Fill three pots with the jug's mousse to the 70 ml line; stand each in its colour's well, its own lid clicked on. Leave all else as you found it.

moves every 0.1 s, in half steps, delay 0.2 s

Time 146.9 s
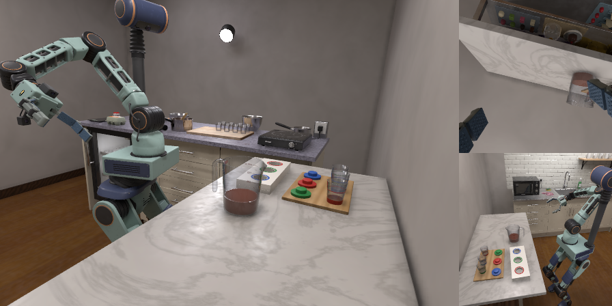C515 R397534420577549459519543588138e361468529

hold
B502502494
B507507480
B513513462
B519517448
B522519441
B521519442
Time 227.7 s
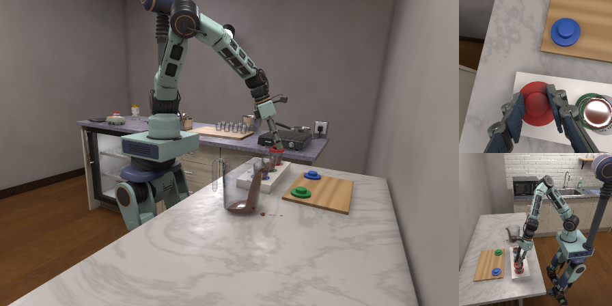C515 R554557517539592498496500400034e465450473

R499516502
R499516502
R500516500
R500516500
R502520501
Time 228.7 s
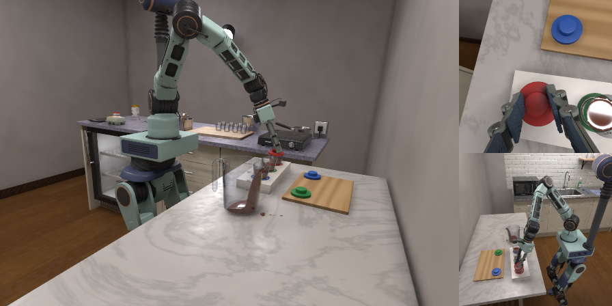C515 R554561518541591497496499400034e468451474

R500508500
R500500500
R500494500
R500490500
R500492500
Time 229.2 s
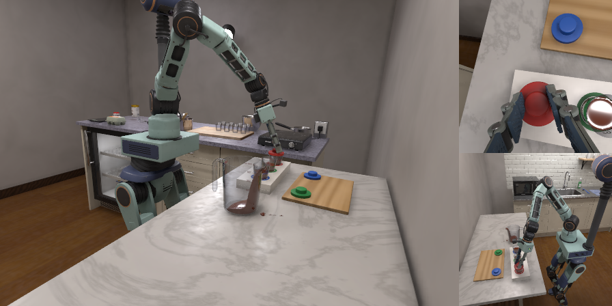C515 R554561518539592498496500400034e466451474

R500496500
hold
hold
R500504500
R500510500
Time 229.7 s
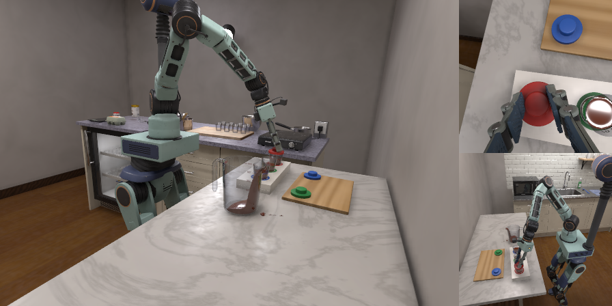C515 R554560518539592498496500400034e466451474

hold
R500504500500500500526
hold
hold
hold
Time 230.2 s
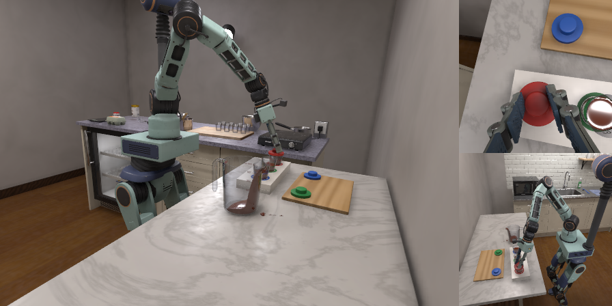C515 R554561518539592498496500400039e467451474

R500502500
hold
hold
hold
R493478500
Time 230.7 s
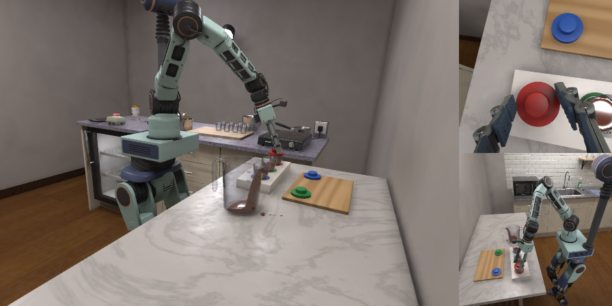C515 R554561518539592498496500400060e467451474

R491456496
R515458474499498497500
R551478450499496494500
R571502435500496493500
R574518434500496493500
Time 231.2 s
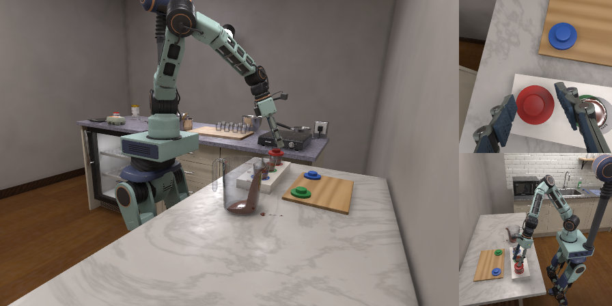C515 R556554514540591498497500400060e462450473

R574524437500496493500
R574526441500494493500
R561522450499496494500
R542514463499498494500
R522506481
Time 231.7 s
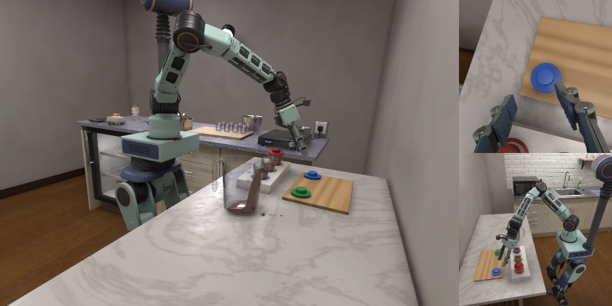C515 R576559497545589501501501400060e470462463

hold
R500500500
hold
R501504498
R513524499
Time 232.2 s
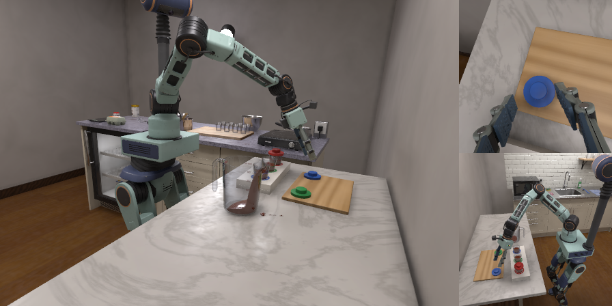C515 R580560494547588501502500400060e472466461

R526546501500500500496
R529558500
R526558498500500500491
R516554498
R508544498
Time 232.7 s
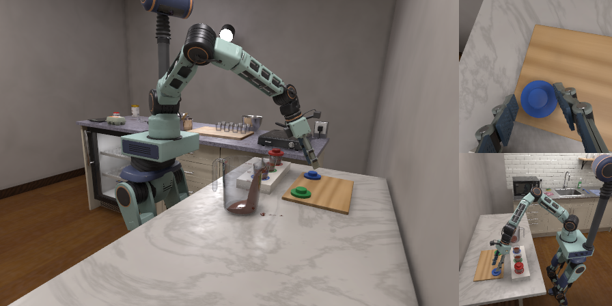C515 R585570493546589501502500400054e478471461

R504524501
hold
R500506500500500500490
R500506500500500500490
R500506500500500500486
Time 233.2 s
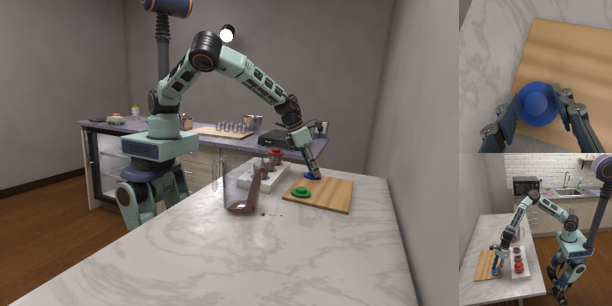C515 R587577493547588501502500400045e483476460

hold
hold
hold
hold
R500506500502500501497
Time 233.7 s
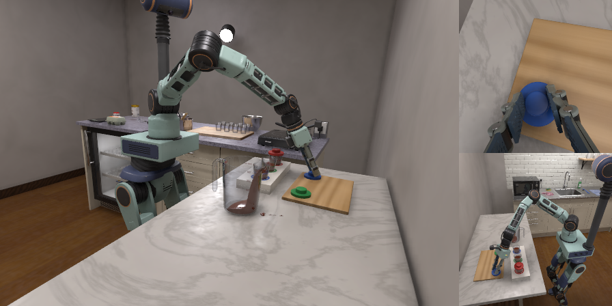C515 R587577493547588501502500400033e482476460

hold
hold
R500480500
R492454497
R466438486498502499500
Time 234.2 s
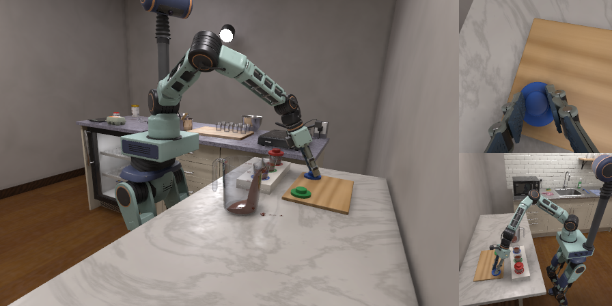C515 R587577493547588501502500400033e482476460

R435440478
R417450470500504500500
R410462465
R407470463501504503500
R405472465501504503500
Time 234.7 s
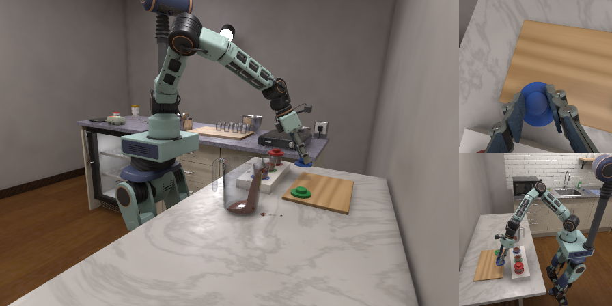C515 R572562488548588500500500400033e468465459

R405474465
R404476464500502500500
R404478464500504500500
R407484466502504501500e396496504
R425498471e419506498
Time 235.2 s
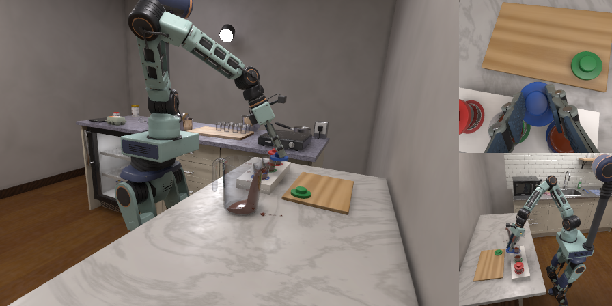C515 R546555478548588498497499400033e440455460

R450512481502502501500e451508501
R477512491e478504500
R494504498499500502500e496502499
Re501500498
R500500500
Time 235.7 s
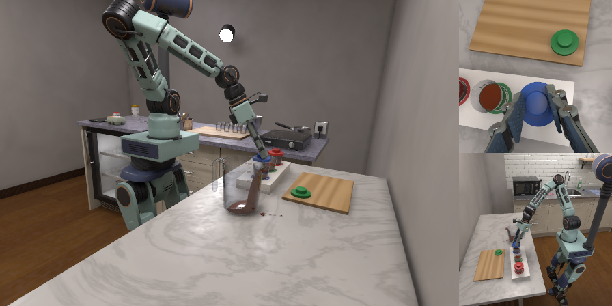C515 R532555473547588498495500400033e421455461

R500500500
R500510500
R500522500
R500522500
R500518500
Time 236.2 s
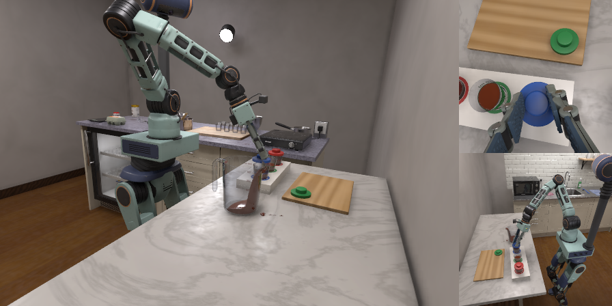C515 R532557473547588498495500400034e422455460

R500518500
R501520498
R503524499
R503530499
R502532501
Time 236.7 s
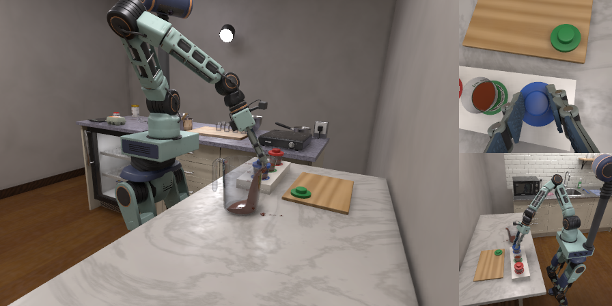C515 R532561473547588497495500400034e425455460

R500530500
R498516499
R497502501
R497492501
R497486501
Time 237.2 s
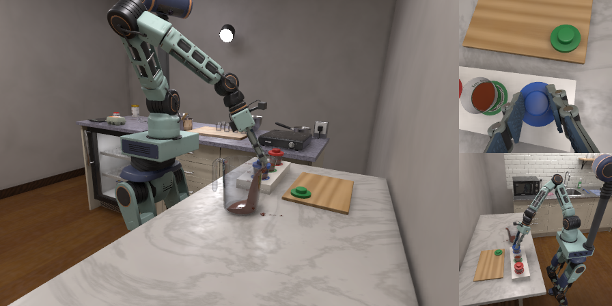C515 R532561473548588497495500400034e425454461

R500486500
R501492498
hold
hold
hold
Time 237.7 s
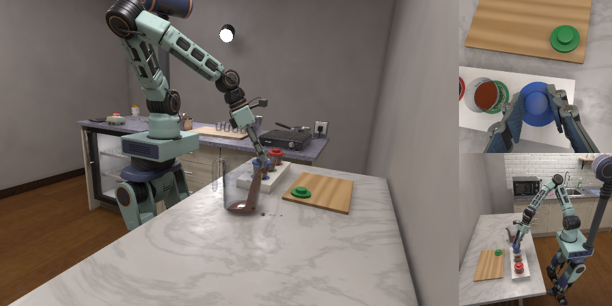C515 R532559473547588497495500400034e424455461

R499506502
R499510502
R500508500
R500504500500500500526
R500502500
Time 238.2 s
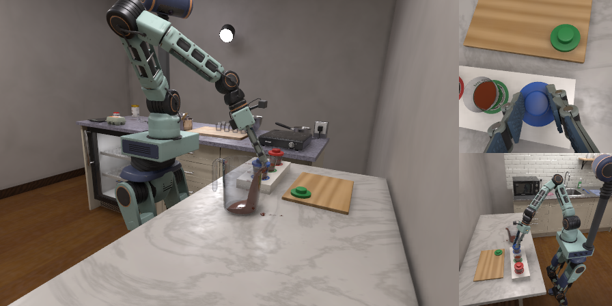C515 R532560473547588497495500400034e424454461

hold
hold
hold
hold
hold
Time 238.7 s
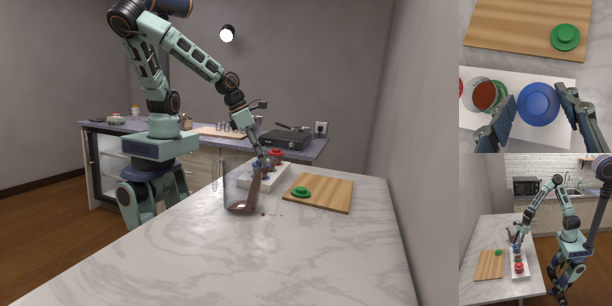C515 R532560473547588497495500400060e425454461

hold
R493476500
R491454496500504500500e465500505
R515458479500516500500
R549480461501526503500
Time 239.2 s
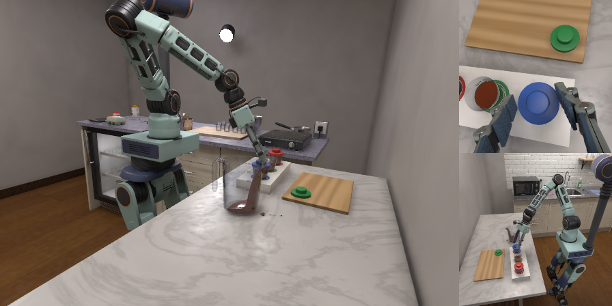C515 R531557473547588497494500400060e423454461

R570504454502532504500
R575518450501536503500
R577526448499536502500e600508498
R577528448499534502500e594522489
R565524455500528500500e576524491
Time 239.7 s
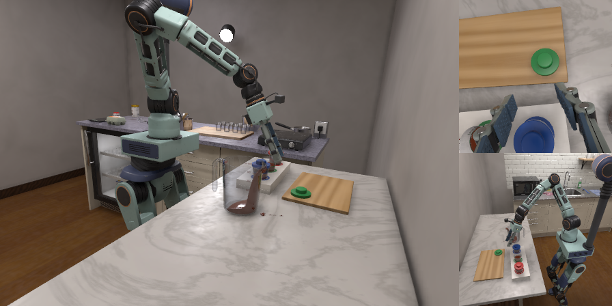C515 R546555461542590486468500405060e437451463

R547516467500520500500e555518494
R522506481
hold
hold
hold
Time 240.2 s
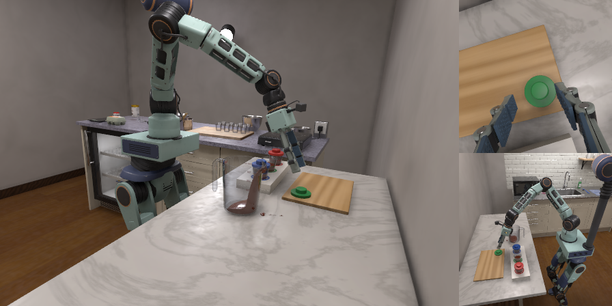C515 R559560452538590479451500413060e454457461

R510526492
R517552485500502500496
R520564485
R518558488500500500489
R513552492
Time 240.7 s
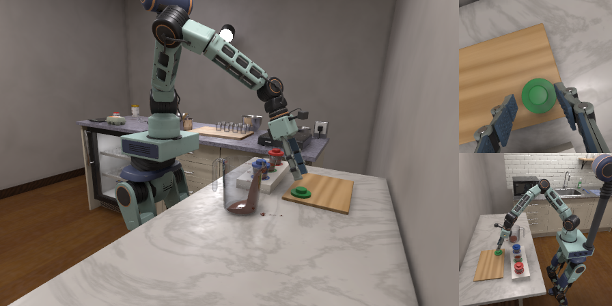C515 R561567451538590479451500413056e458460459

R508542496
R501524498
R500506500
R498506499500500500490
R498506499500500500490
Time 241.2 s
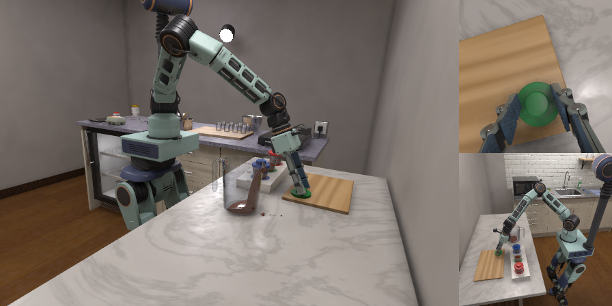C515 R564577449538590478451500413048e464467456

R500506500500500500487
hold
hold
hold
hold
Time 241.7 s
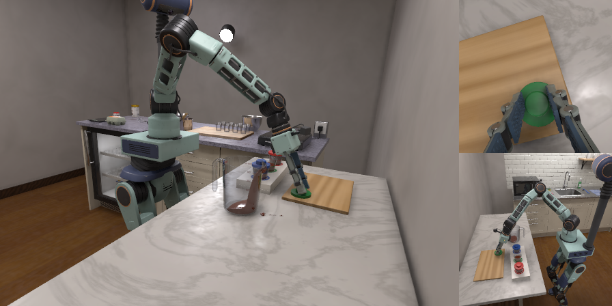C515 R564577449539590478451500413034e464466456

R498506499502500501497
hold
hold
R499478502
R495450507
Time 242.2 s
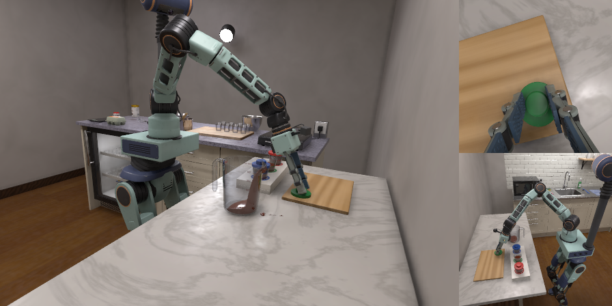C515 R564577449538590478451500413033e464467456

R484434535500494500500
R468438568500488500500
R461448589500484500500
R459458596500484500500
R458464597500484500500
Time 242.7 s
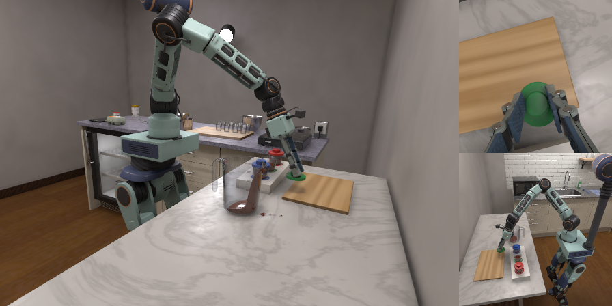C515 R559563459540590481456500410033e457459460

R457468599502484501500
R456472601502484501500
R458478597502484501500
R466494578502488501500
R477508555502492501500
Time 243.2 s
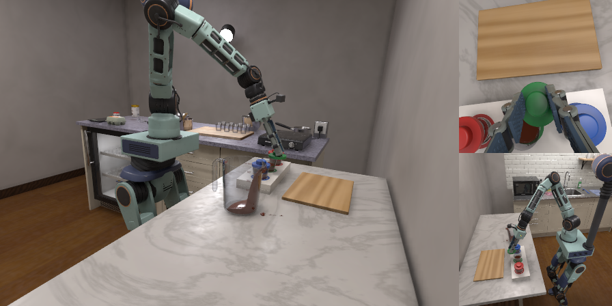C515 R547554485542590486470500405033e447445472

R490510529502494501500
hold
hold
hold
R498512499
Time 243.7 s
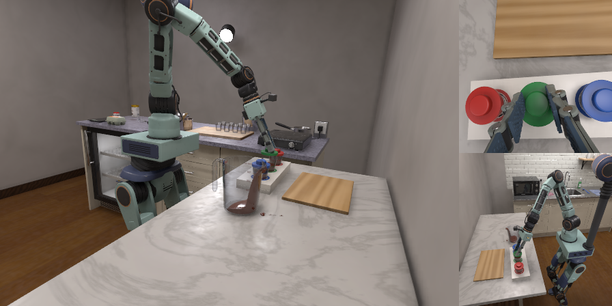C515 R543555495543590489475500403033e446442478

R498522496
R498522496
R498518499500500500506
R500516500
R503518499
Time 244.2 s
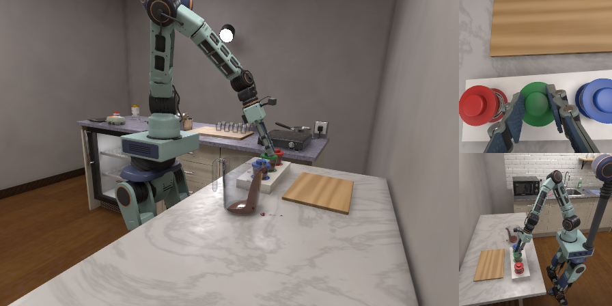C515 R543559495542590489475500403034e448442477

R503524499
R503532499
R504534498
R501530498
R499516497
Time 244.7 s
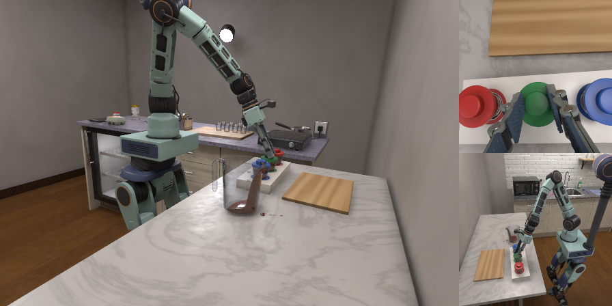C515 R543561495544589488476499403034e451442478

R498502499
R498494499
R497486501
R500486500
R500492500
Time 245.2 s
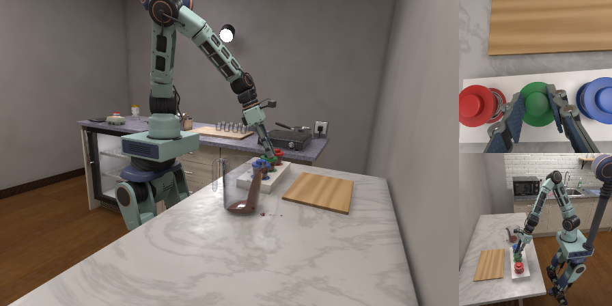C515 R543560495542590489475500403034e449442478

hold
R500498500
hold
hold
R500504500
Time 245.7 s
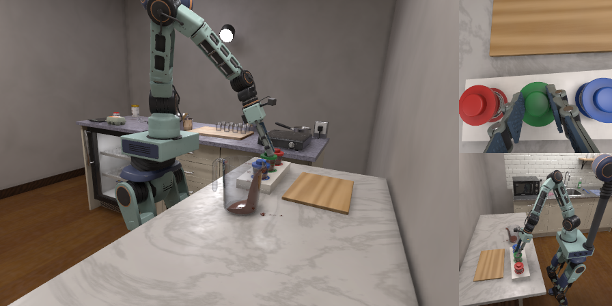C515 R543559495543590489475500403034e448442478

R500508500
R500508500
R500504500500500500525
hold
hold
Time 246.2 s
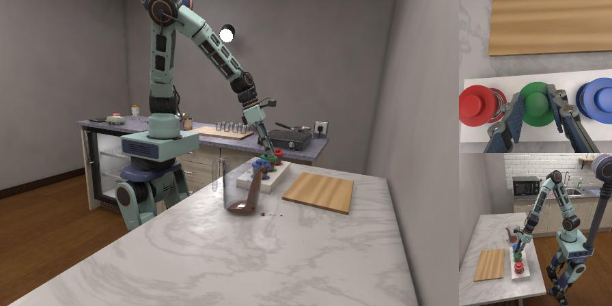C515 R543560495543590489475500403034e449442478

hold
hold
hold
hold
hold
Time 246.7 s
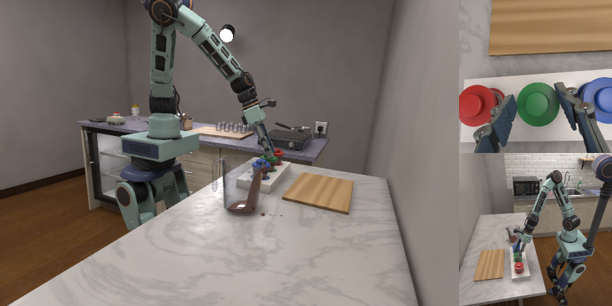C515 R543560495543590489475500403059e449442478

R500482500
R500460500500500500505
R496438499499500502500
R493424500501500503515
R486418503501500506500
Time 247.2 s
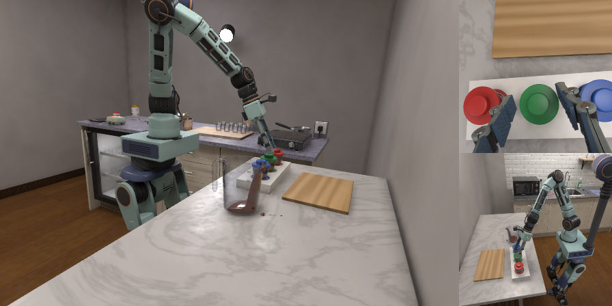C515 R542554495542590489475500403065e446441478

R481422504502500508515
R482436505502500508500e469512481
R485456504503500507500
R492478502
R497494501
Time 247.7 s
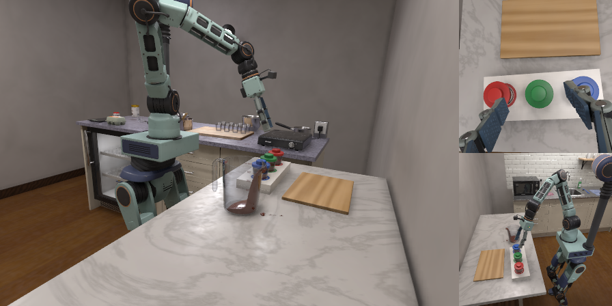C515 R538533496537593491475500403085e433443475

hold
hold
R500500500
hold
hold
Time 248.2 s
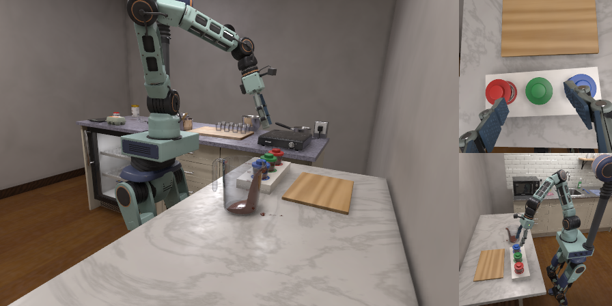C515 R537533496536593491475500403085e432443475

hold
hold
hold
hold
hold
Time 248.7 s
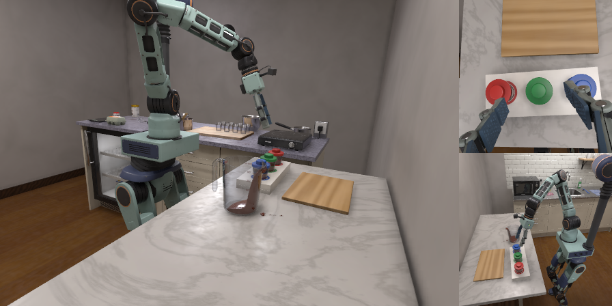C515 R537533496536593491475500403085e432443475

hold
hold
hold
hold
hold
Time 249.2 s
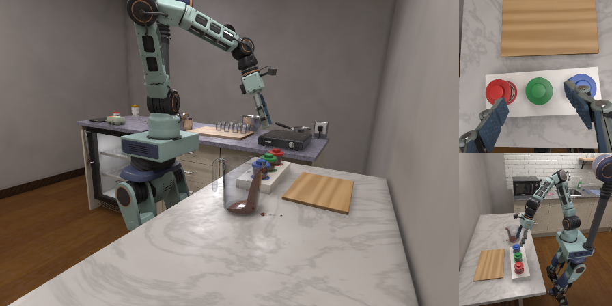C515 R537533496536593491475500403085e432443475

done
